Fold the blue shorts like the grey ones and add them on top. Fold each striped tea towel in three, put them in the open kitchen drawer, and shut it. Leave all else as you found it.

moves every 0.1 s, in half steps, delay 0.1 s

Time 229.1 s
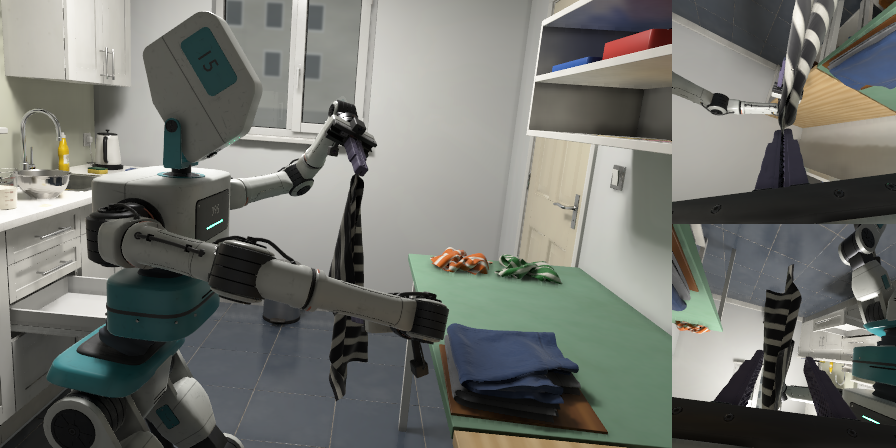C512 R525601513474534590404500472062e470560444 L516532558515547413586538535002e474553660

hold
hold
hold
hold
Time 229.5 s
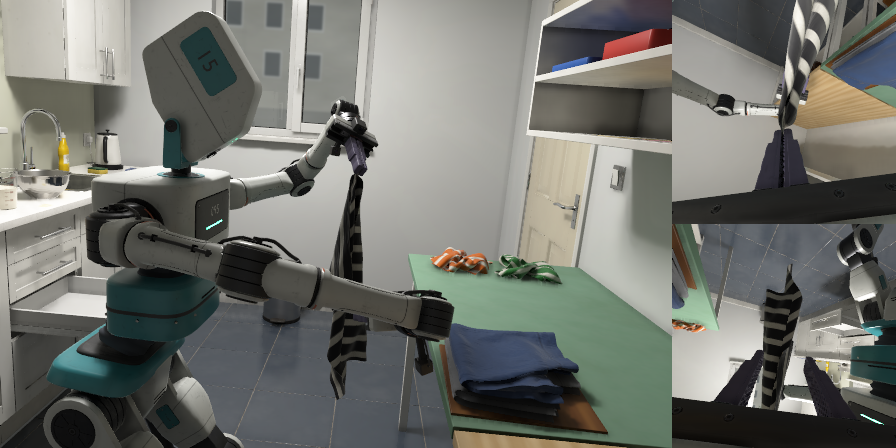C512 R525601514473534590404500472062e470561445 L516532558515547413586538535002e475553660

hold
hold
hold
hold
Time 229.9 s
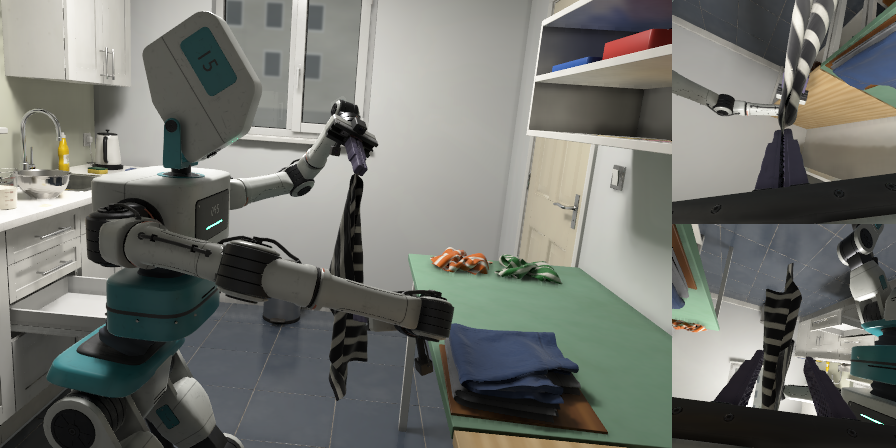C512 R525601514474534590404500472062e470561445 L516532558515547413586538535002e475553660

hold
hold
hold
hold
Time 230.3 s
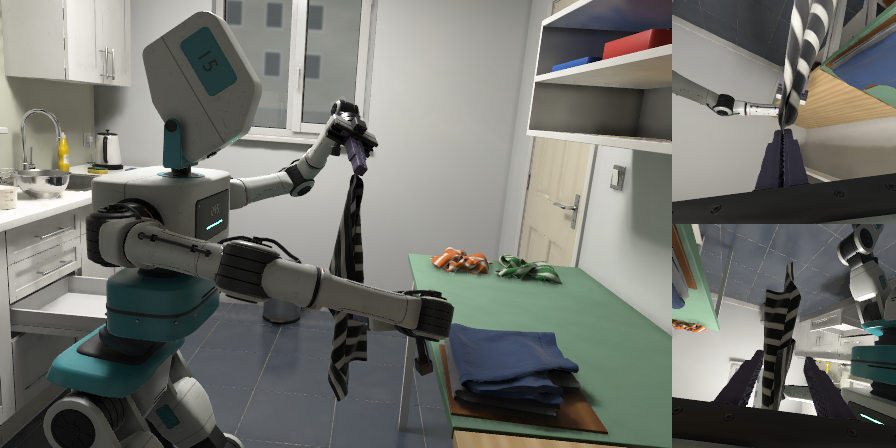C512 R525601514474534590404500472062e470561445 L516532558515547413586538535002e475553660

hold
hold
hold
hold
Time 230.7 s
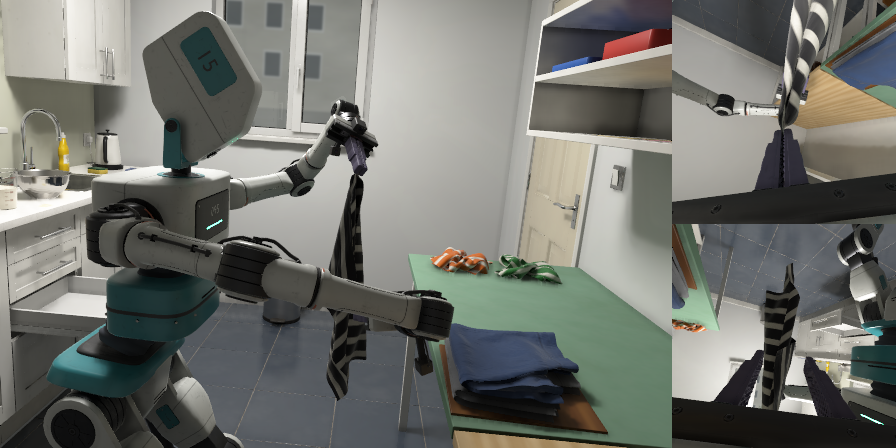C512 R525601514474534590404500472062e470561445 L516532558515547413586538535002e475553660

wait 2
R498500513500496500497
R495500526500492500494
R493500540500490500500
R491500548500488500490
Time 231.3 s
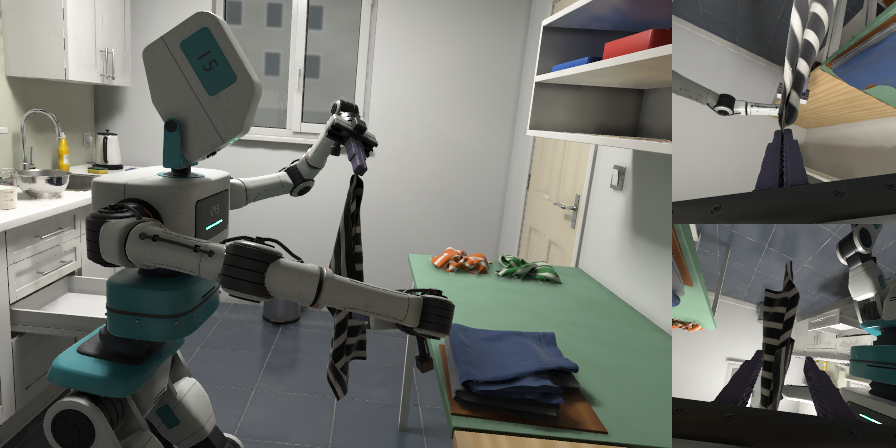C512 R525601517470534589405500468057e472561449 L516532558515547413586538535002e475553660

R492498552500486500500e521496544
R493498554500486500497
R492498552500488500500
R490500553500488500497
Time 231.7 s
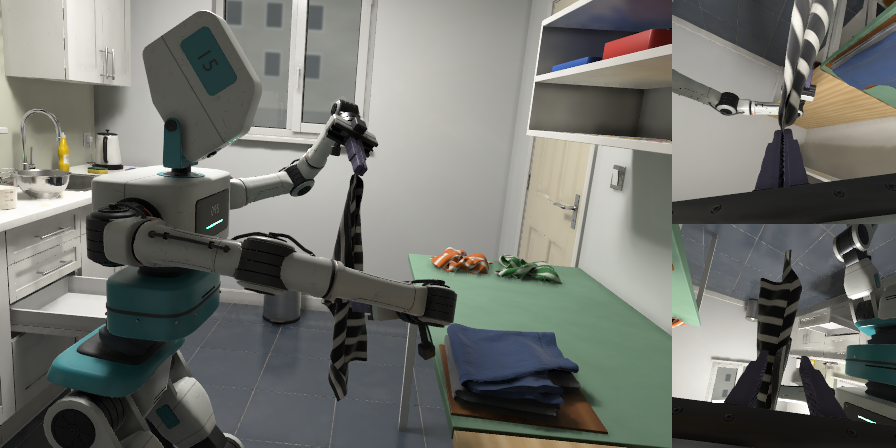C512 R523600529461534586409500459049e477562459 L516532558515547413586538535002e475552660

R490500551500486500500
R492500550500486500500
R493500542500490500500
R494500531500492500500
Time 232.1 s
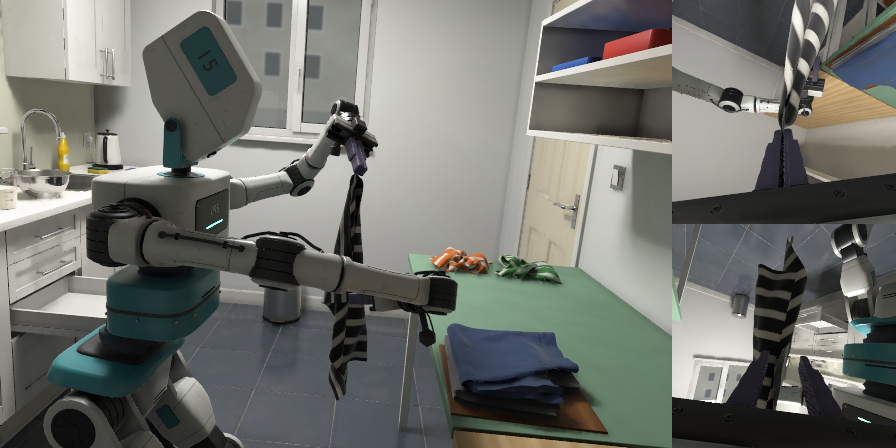C512 R521600540453534581414500450046e480564471 L516532558515547413586538535002e475552660

R499500517
R500500506
hold
L500500500500502500500
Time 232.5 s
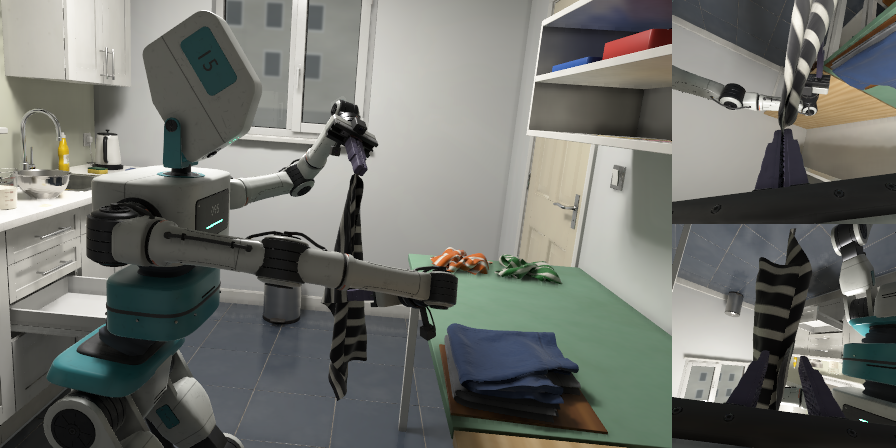C512 R520600543451534580415500447046e481565474 L516532558515547413586538535002e475552660

hold
hold
hold
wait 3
R495502506
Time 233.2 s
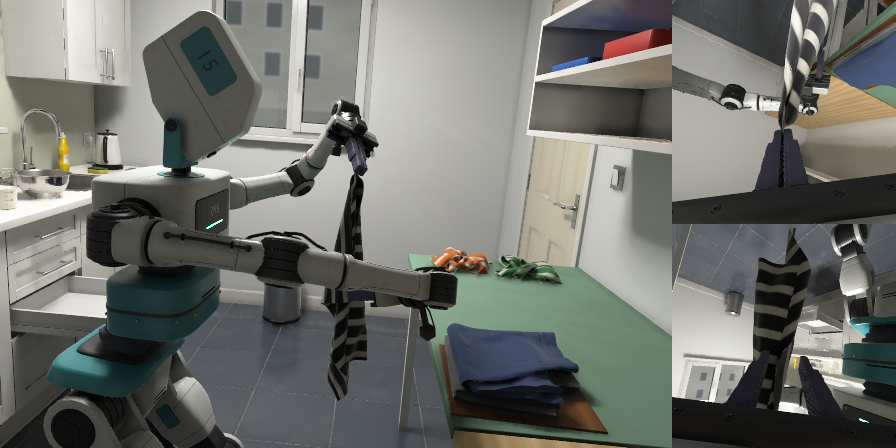C512 R520600543451534580415500448046e481565474 L516532558514547413586538534002e475553660

R491504511
R489504518
R487506520
R484508523
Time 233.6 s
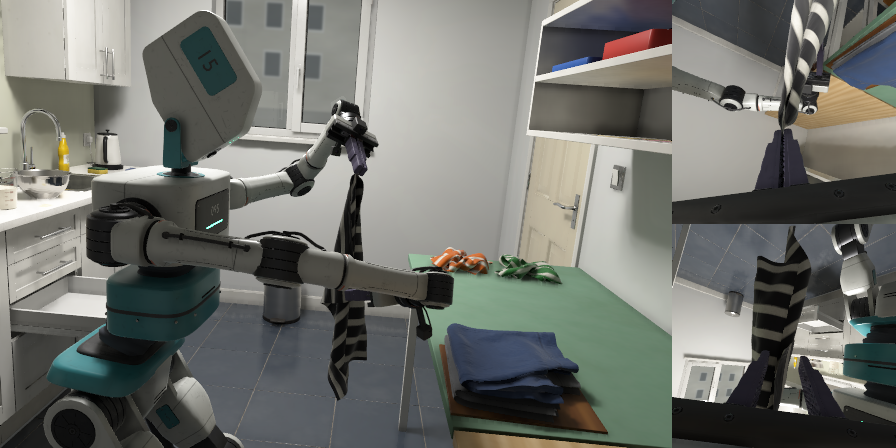C512 R518601546451534580415500448046e480564471 L516532558514547413586538534002e475553660

R483508521
R489506518
R491504513
R494504508
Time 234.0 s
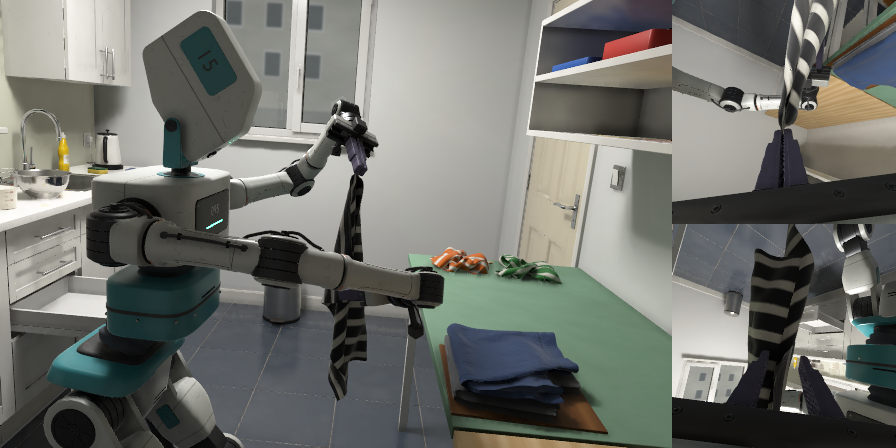C512 R515603550451534580415500448046e480563470 L516532558514547413586538534002e475553660

hold
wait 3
R500500500500500500476
hold
hold
